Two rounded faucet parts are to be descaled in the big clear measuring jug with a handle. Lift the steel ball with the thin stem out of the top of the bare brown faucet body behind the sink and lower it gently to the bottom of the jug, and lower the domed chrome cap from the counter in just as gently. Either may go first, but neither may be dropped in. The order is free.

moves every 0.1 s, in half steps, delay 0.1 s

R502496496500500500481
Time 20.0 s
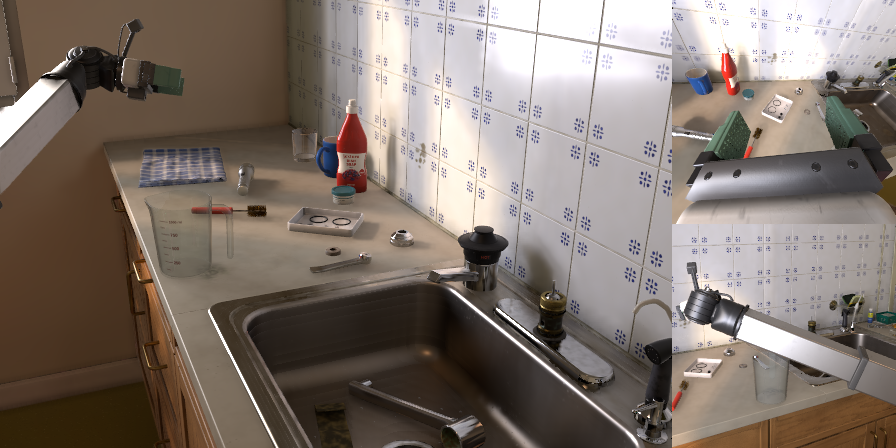C521 R421570629598519508514466407094e366569602

R506498497
R514502494501500503500
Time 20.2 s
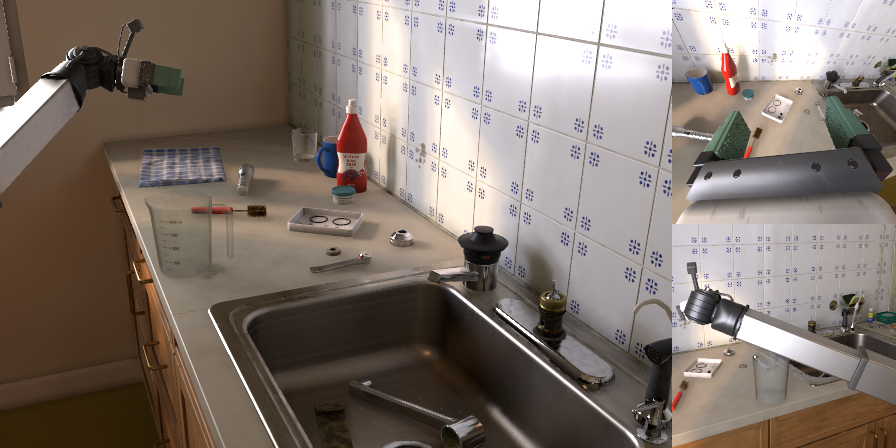C521 R421570629598519507514466407085e366569602

R533510490500500509500
R551518485500500513500
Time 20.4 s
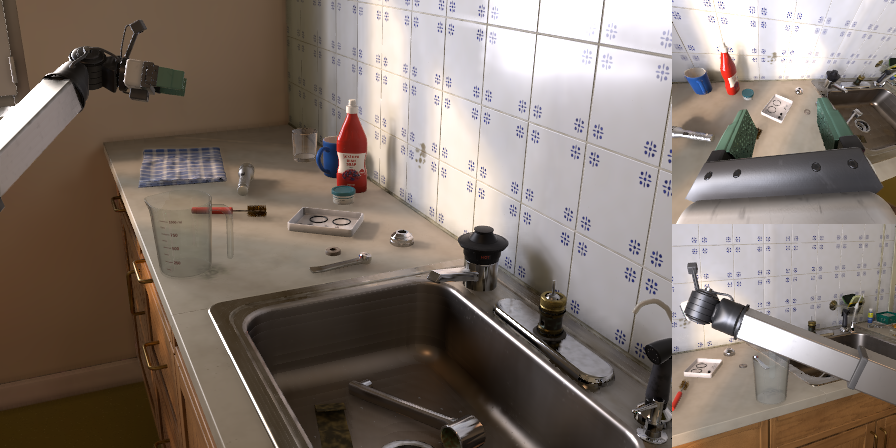C521 R423570628598520508514467407075e367569602

R571526482501500519500
R587532478502500522500
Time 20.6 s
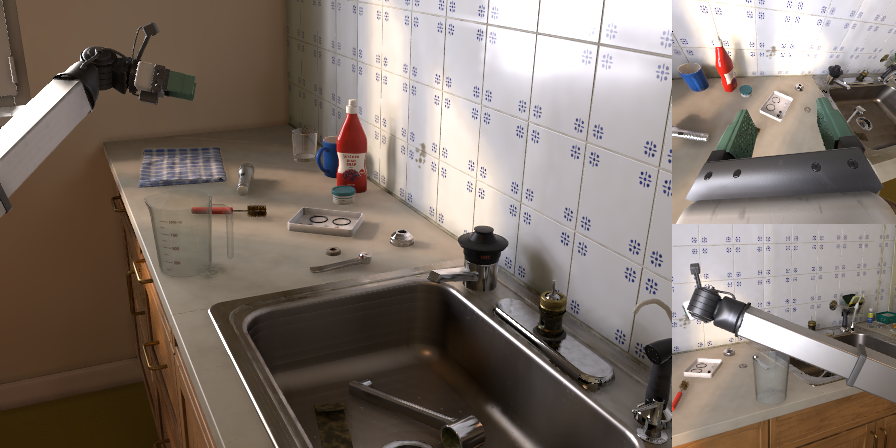C521 R429573627596526507516467407075e372569601

R595534476501498523500
R597536475500498525500
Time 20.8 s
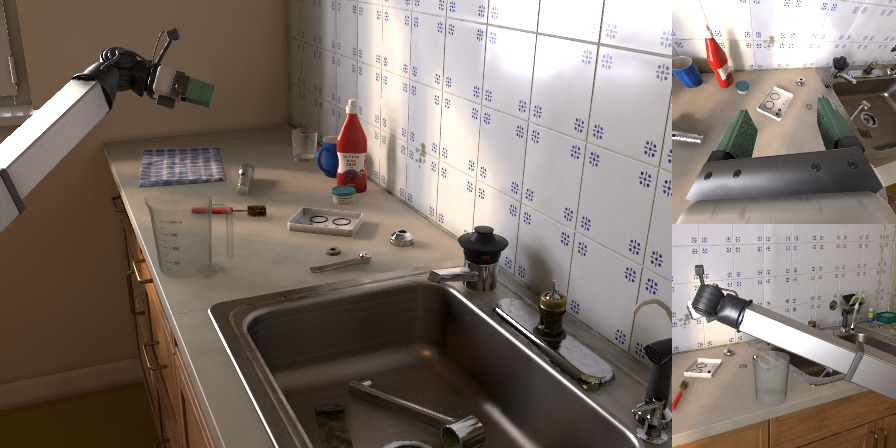C521 R442578624593536508520470407075e387569598

R598538473500500525500
R597538475500500525500
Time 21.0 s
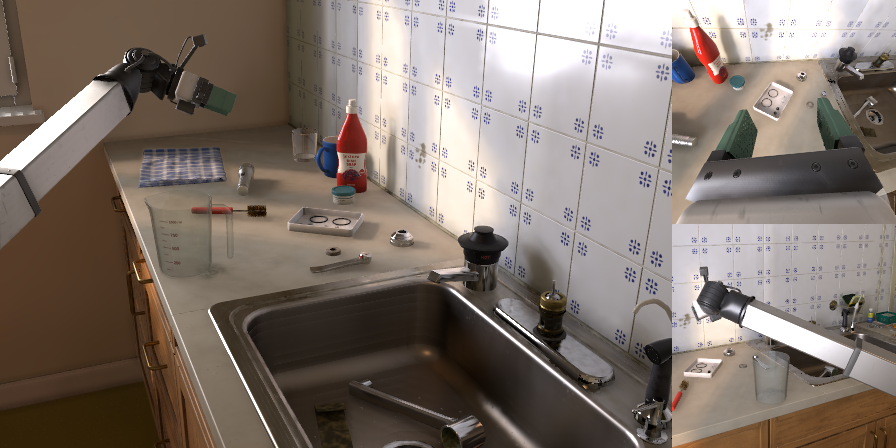C521 R450582622590543509522471407075e392569597

R597536475500500525500
R596536474501500523500
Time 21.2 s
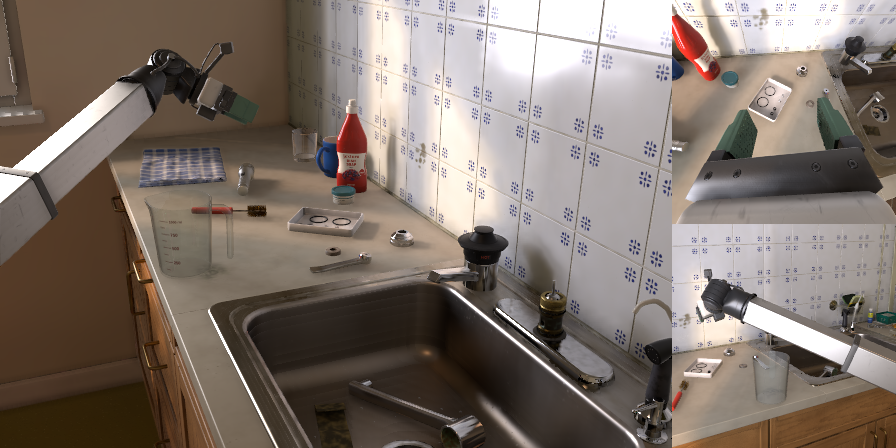C521 R460586620586551509525474407075e404569595

R596536474501500523500
R596536474500500525500
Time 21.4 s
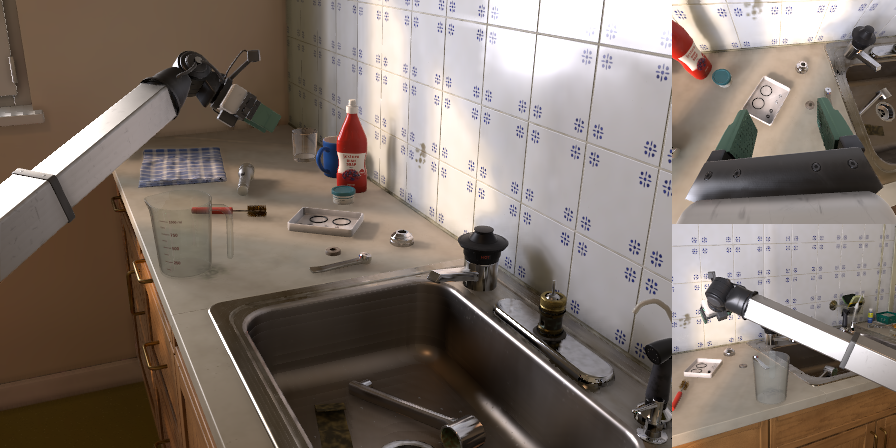C521 R471591617581558509527476407075e416570592

R597534475500500525500
R597534475502500526500
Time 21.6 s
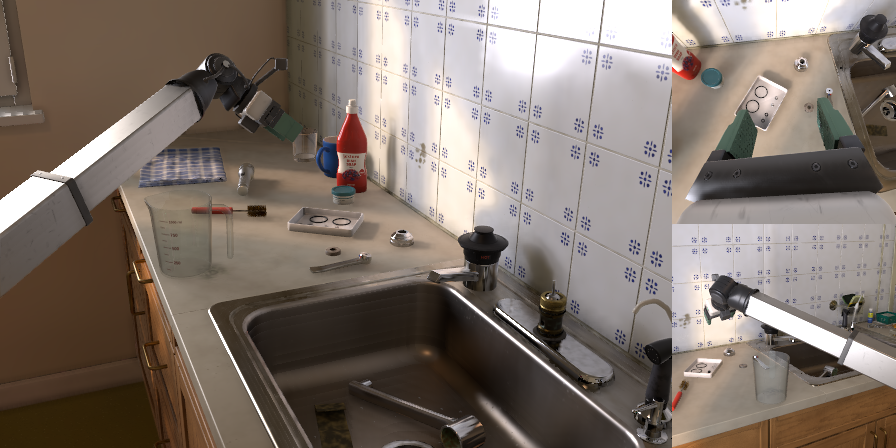C521 R481595615575566509529479407075e428570590

R595536476502500526500
R595536476501498523500
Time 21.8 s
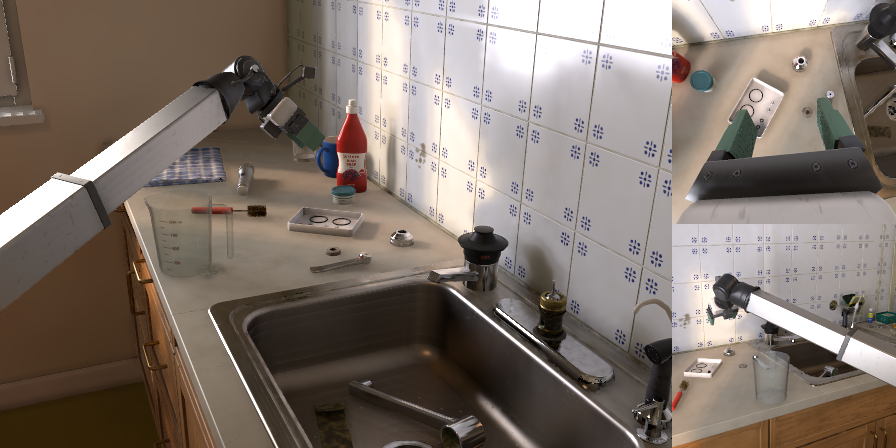C521 R494600611566574510532484407075e447571587

R596536474501498523500
R596536474500500525500
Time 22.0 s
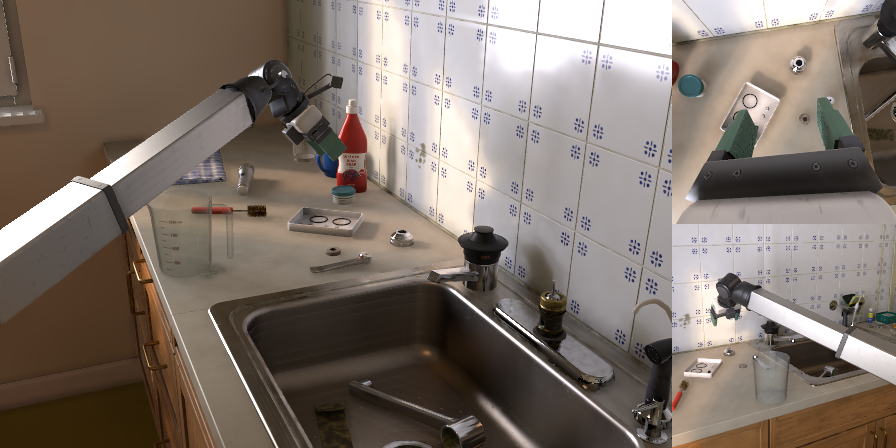C521 R502603610561578510533486407075e453572586

R592540477500500525500
R588544479500500525500
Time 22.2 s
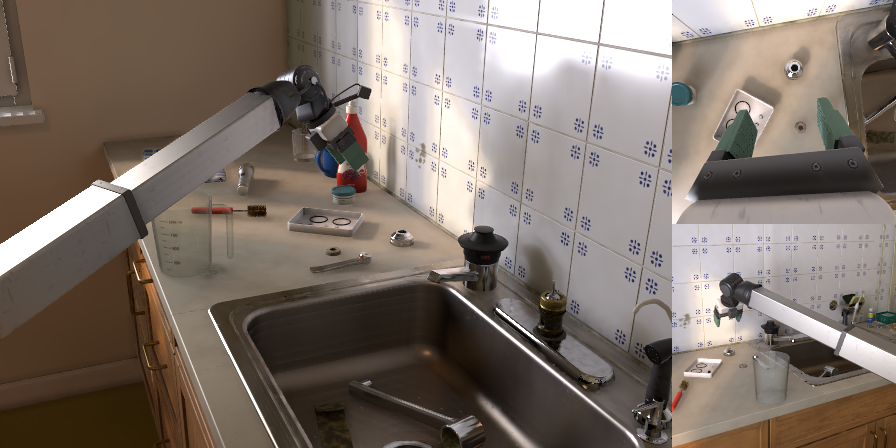C521 R515609607552585511535490407075e473574583

R579554484500500525500
R572564489500500525500
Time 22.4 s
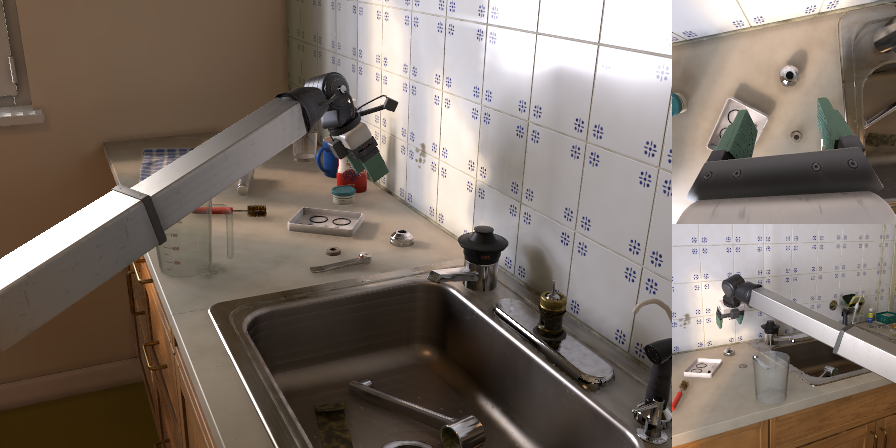C521 R524615605543590511536494407075e485578582

R554564493499500522500
R538558498499500518500
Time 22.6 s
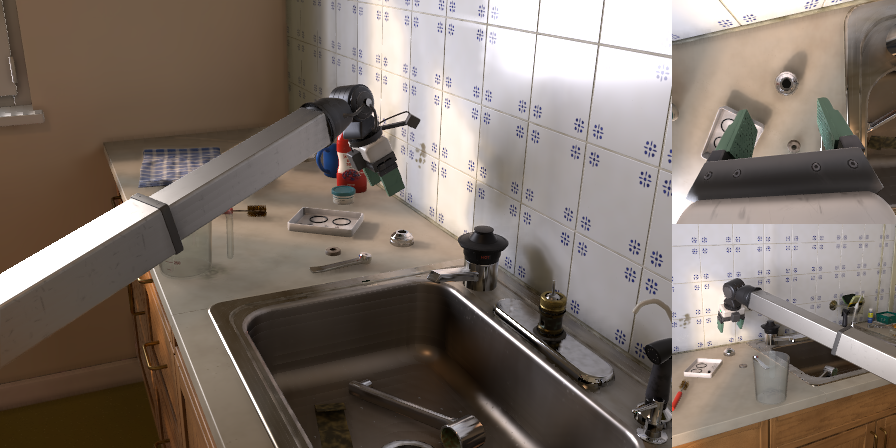C521 R529621604537592511536496407075e490580582

R521544500500500513500
R513528500501500510500
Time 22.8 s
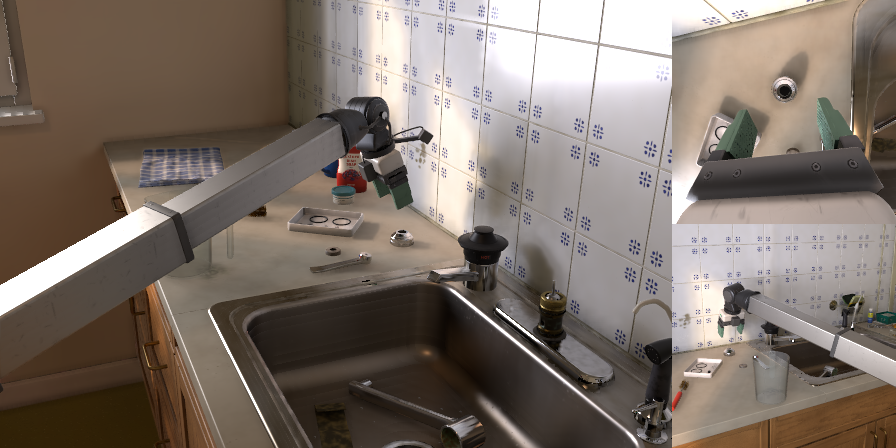C521 R533628604530595510536499407075e499587582

R507518499
R504510497501500503500
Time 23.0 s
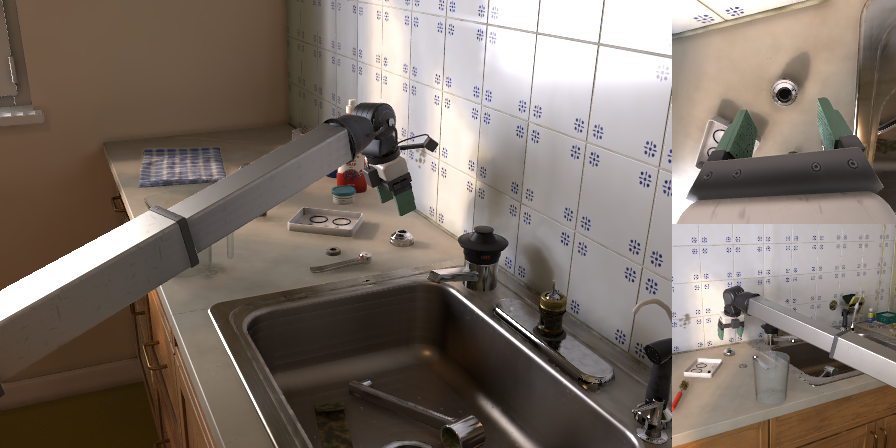C521 R533631605528595511536500407075e501589582

R501502498
hold
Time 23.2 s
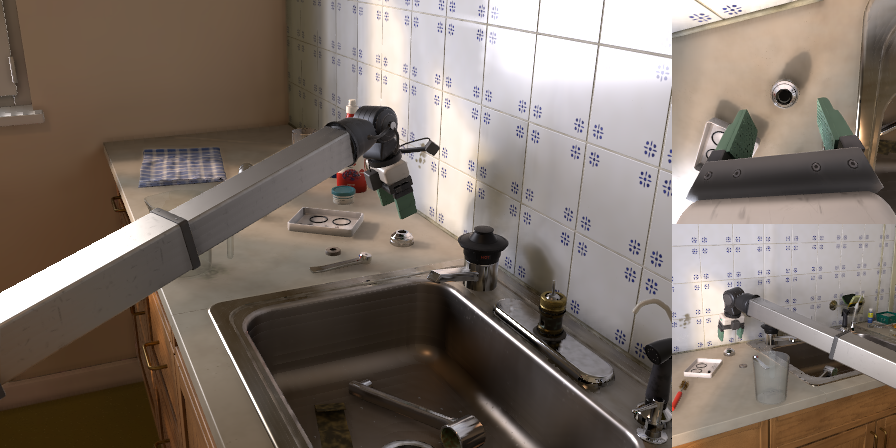C521 R534631604527596511536500407075e502590582

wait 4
R500494496
hold
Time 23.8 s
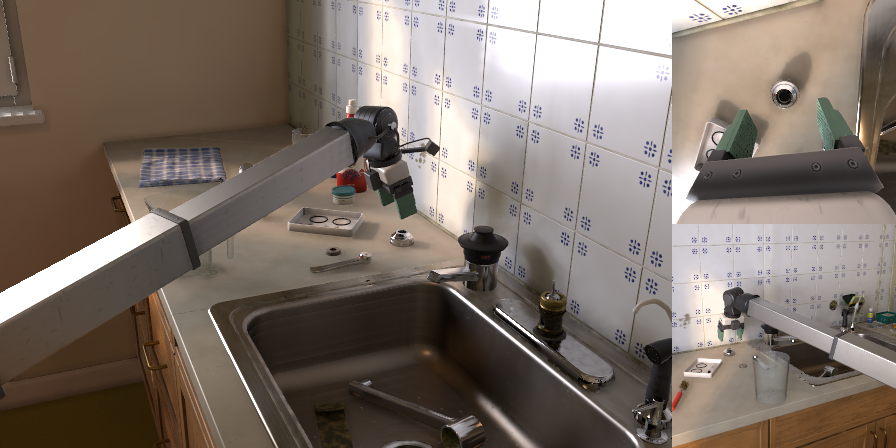C521 R534631605527596511536500407075e502590582

hold
R501496498
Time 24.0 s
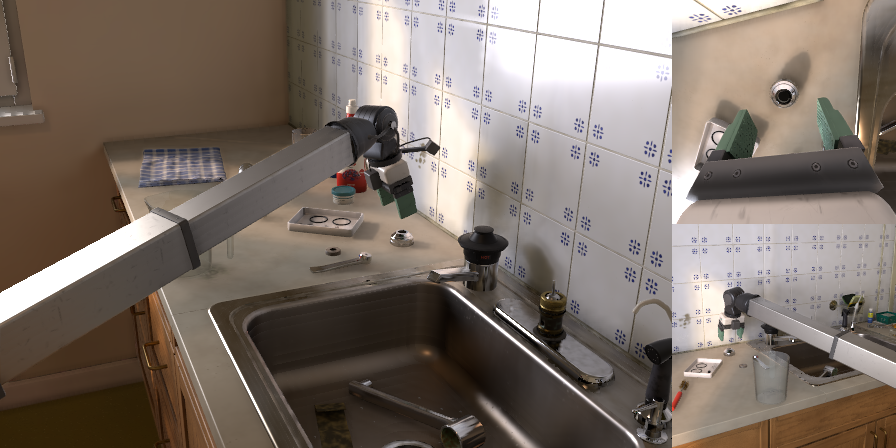C521 R534631604527596511536500407075e502590582

hold
R501498498500500500495
R501504498
R503512499
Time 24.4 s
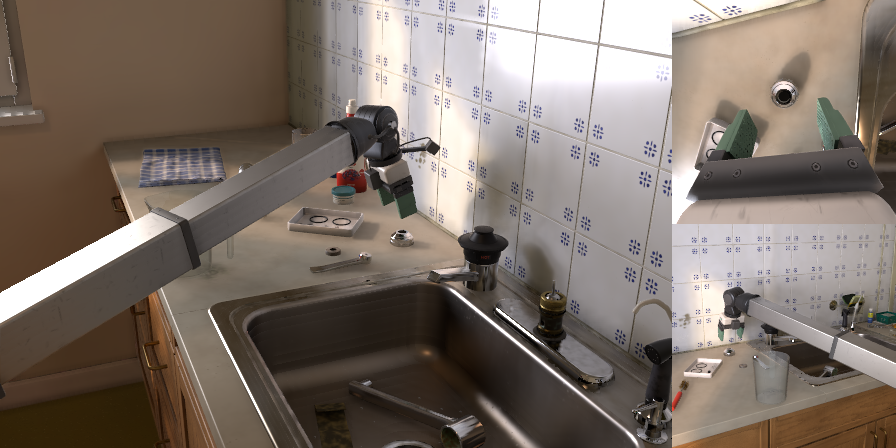C521 R534631604527596511536500407070e502590582

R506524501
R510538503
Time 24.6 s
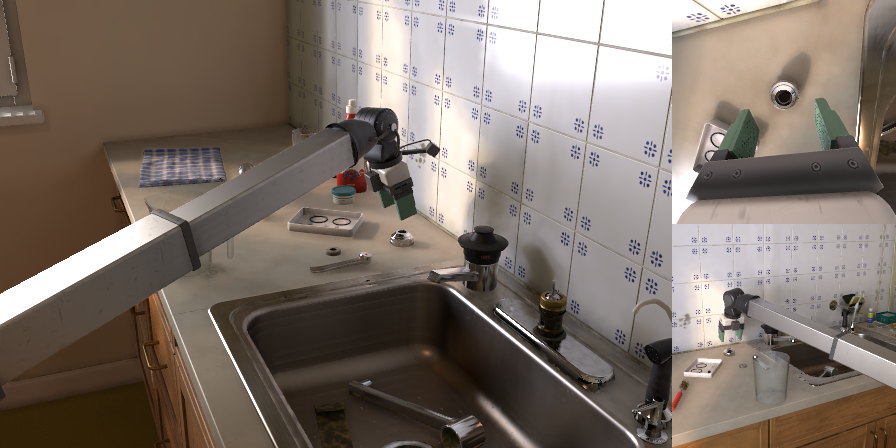C521 R534634605527596511536500407070e502593583

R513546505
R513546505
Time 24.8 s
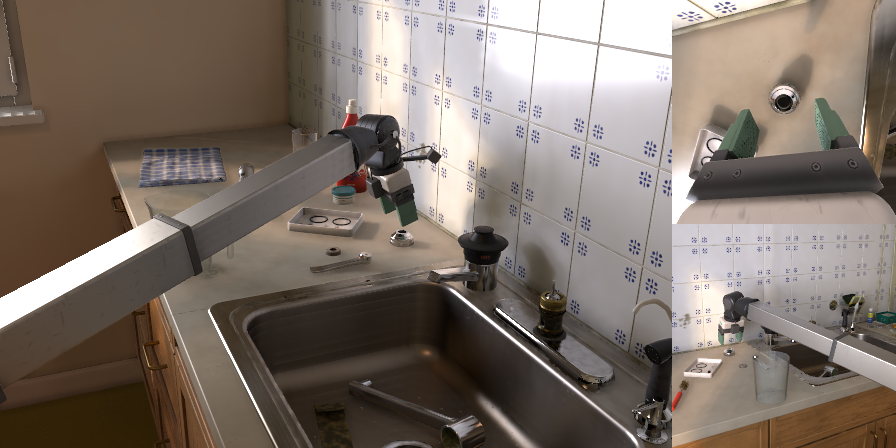C521 R535638605527596511536500407070e504598583

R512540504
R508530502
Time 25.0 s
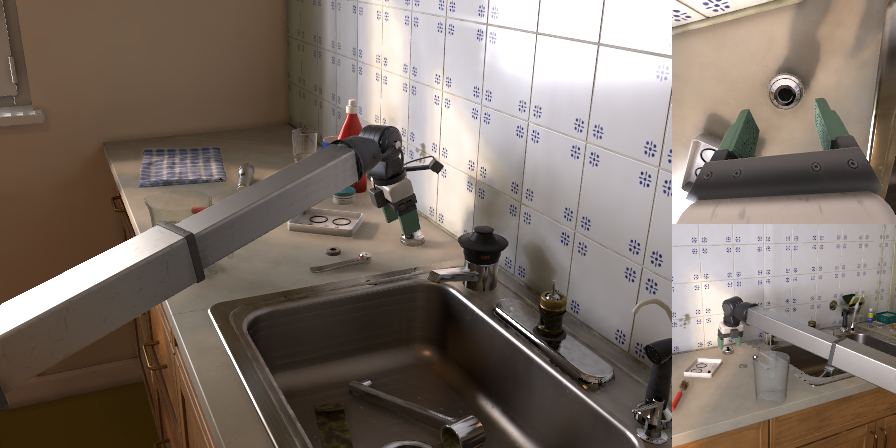C521 R537644606527596511536500407070e505602584

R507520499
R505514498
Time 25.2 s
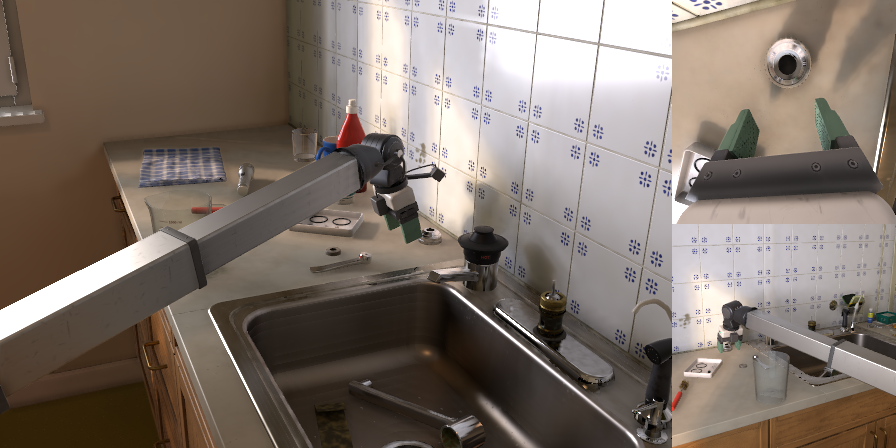C521 R537647606527596511536500407070e505604584

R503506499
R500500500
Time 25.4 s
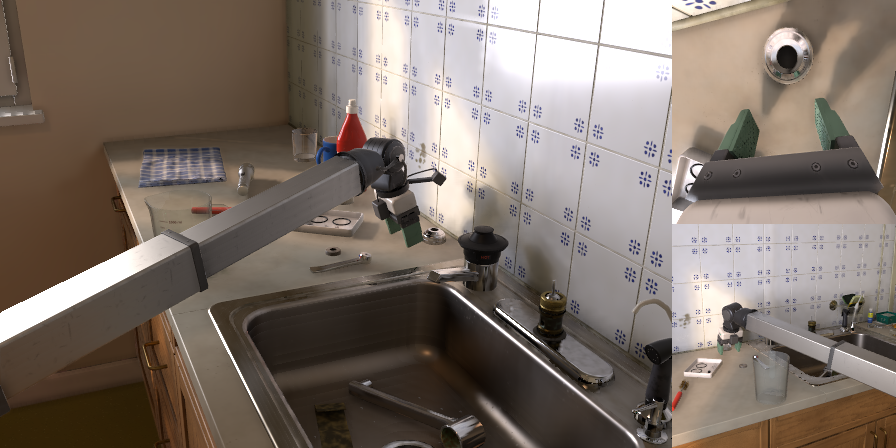C521 R538648606527596511536500407070e506605584

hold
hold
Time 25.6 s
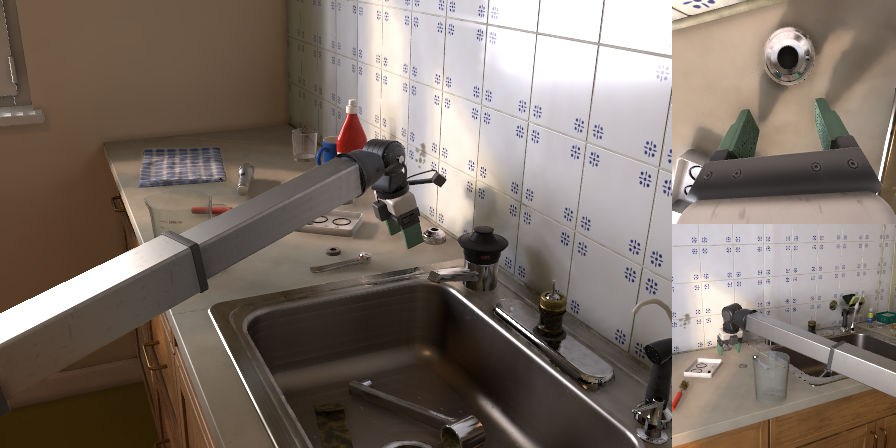C521 R538649606527596511536500407070e506606584

R507494499499504497500
R516492500499510493500
R529490502501514485500
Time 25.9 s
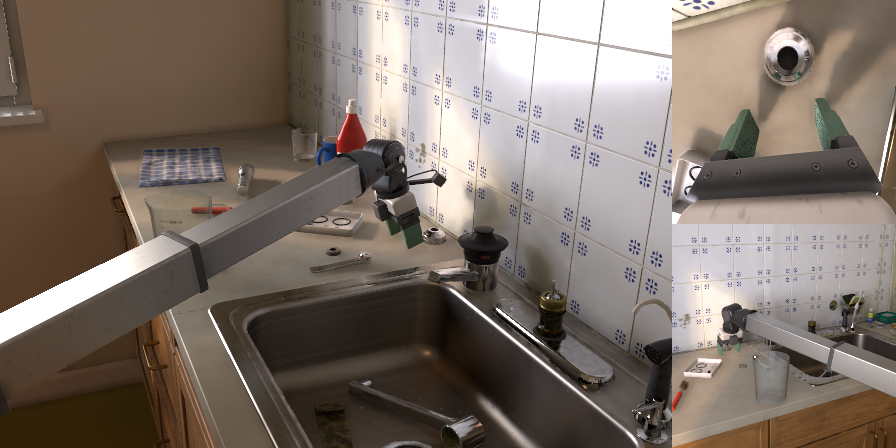C521 R539649607529595510534499406070e506606585

R538488502504520480500
R544490503506524476500
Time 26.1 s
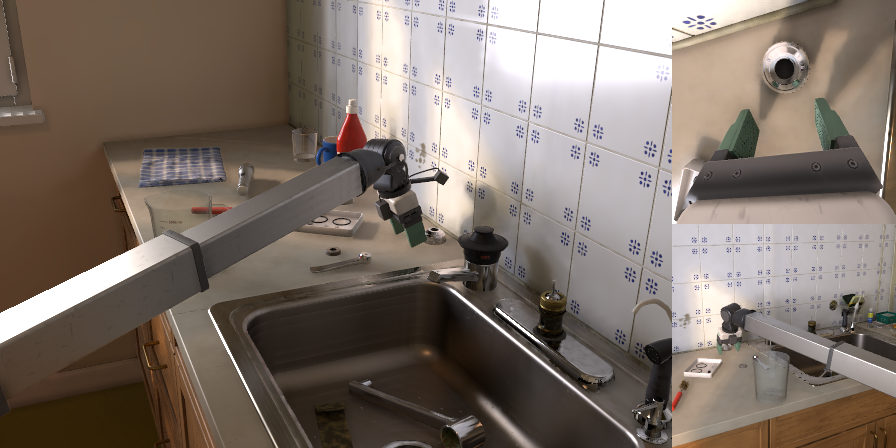C521 R541648607534594509530498405070e506606586

R548492503505524473500
R547496505505522473500
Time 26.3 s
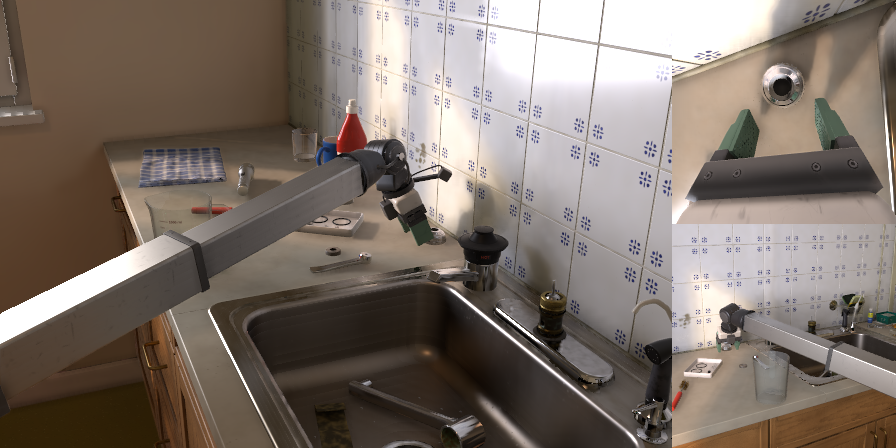C521 R546647607542590507521498402070e507607587

R543500505506520476500
R531500501505514482500
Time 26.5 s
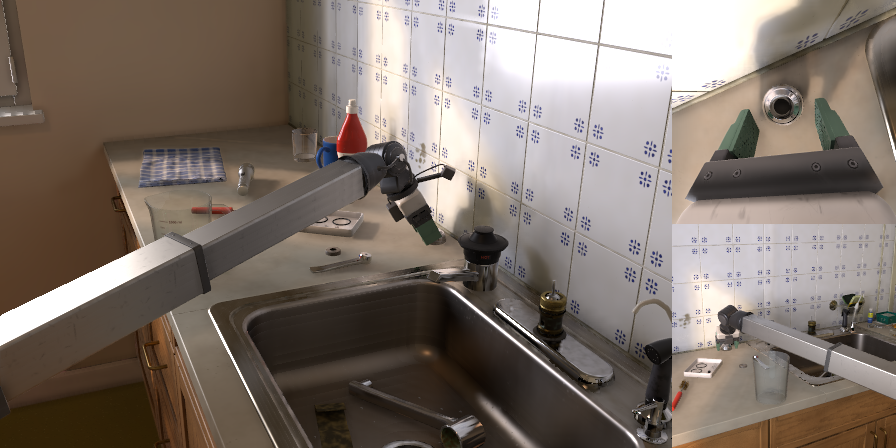C521 R551647608552586505513498401070e508609589

R519500499504510488500
R508498498
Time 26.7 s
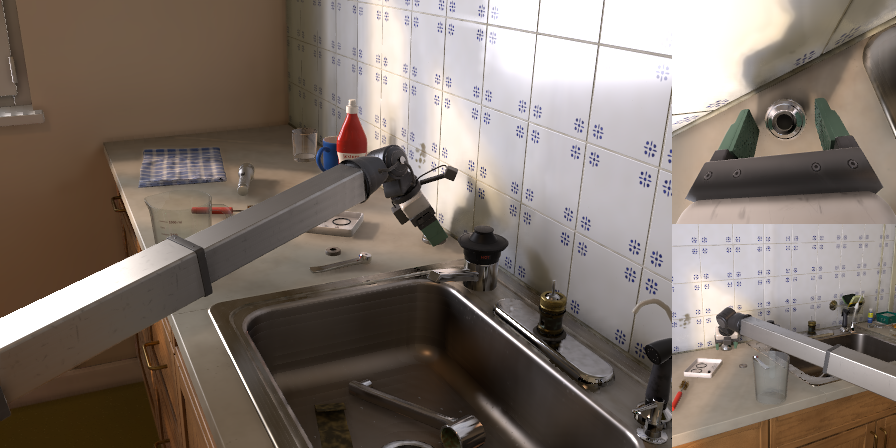C521 R556648608559581503506499400070e508612590

R503498499
hold
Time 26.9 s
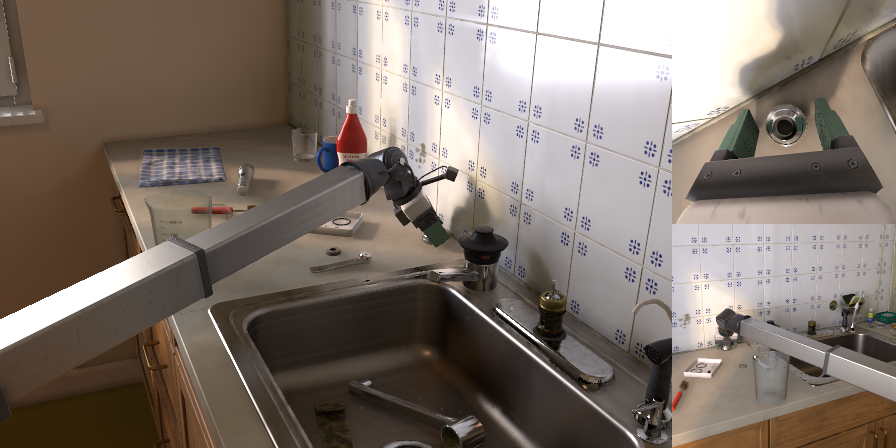C521 R556648608560580502504500400070e508612590

hold
R501498498501500498469
hold
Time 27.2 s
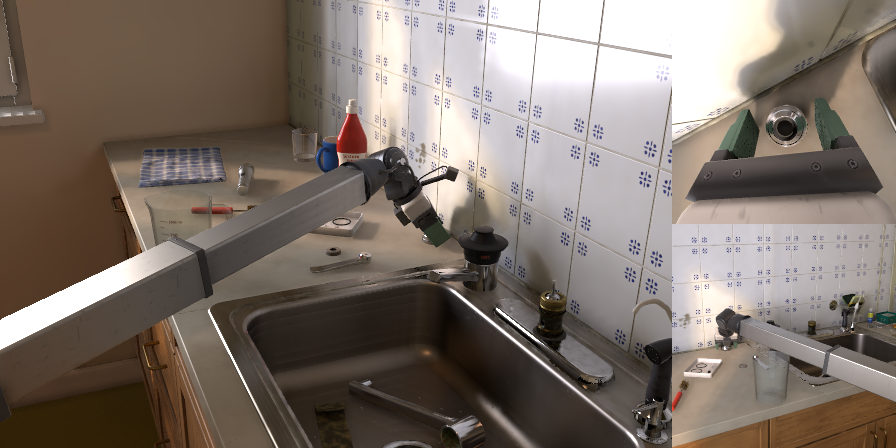C521 R556648608560580502505500400070e508612590

R501498498
hold
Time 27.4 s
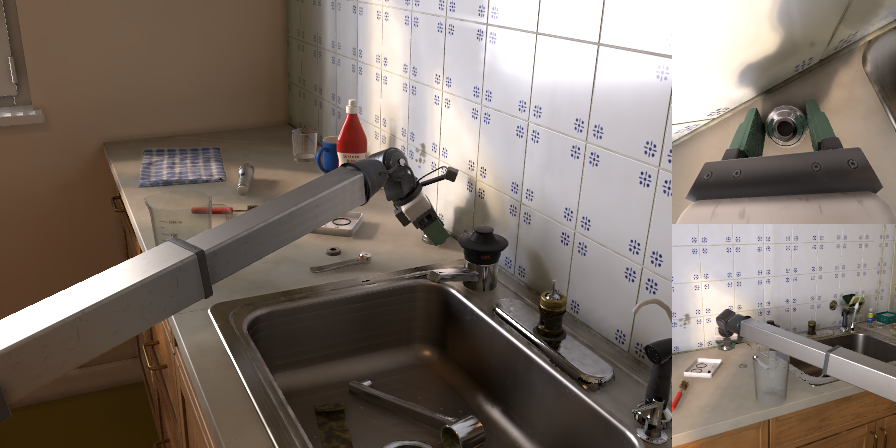C521 R556648608560580503504500400048e508612590

hold
R501496498
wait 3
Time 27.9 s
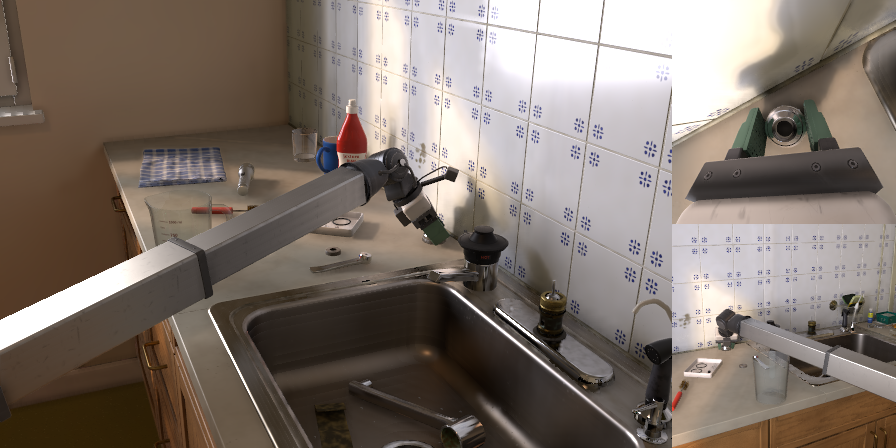C521 R557648609560580503504500400047e508612590

R499486497
R500472496
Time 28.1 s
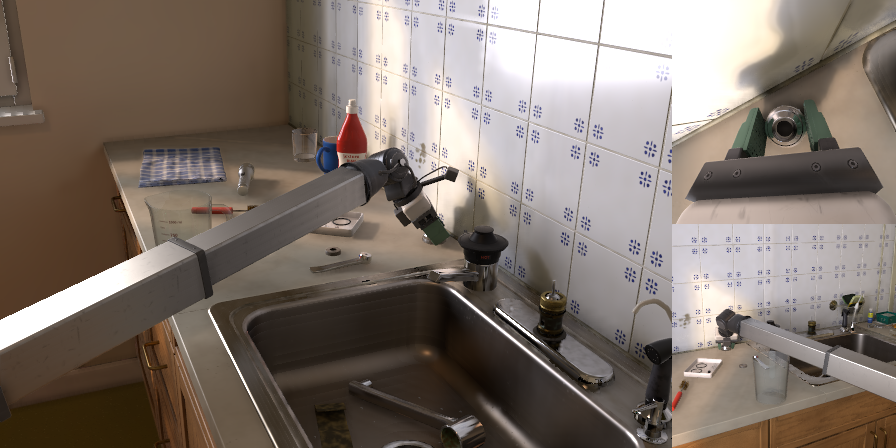C521 R557648609560580503504500400047e508612590

R499450493
R497428485500504500500
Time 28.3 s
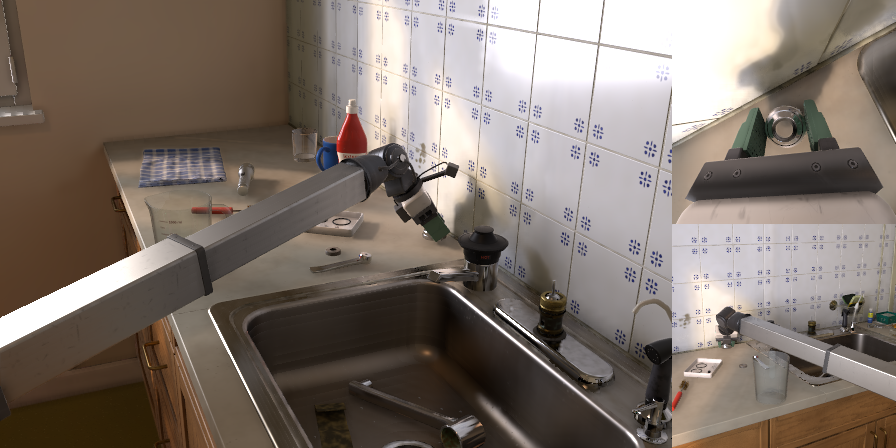C521 R557643608560580503504500400047e508608590

R493410471501508503500
R490402459501510503500
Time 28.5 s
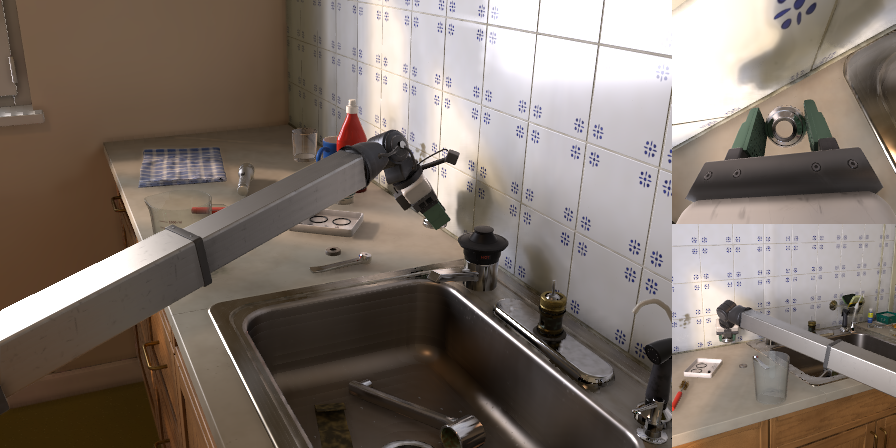C521 R556634605560580501502500400047e508599588

R491398445500512500500
R494406435500514500500
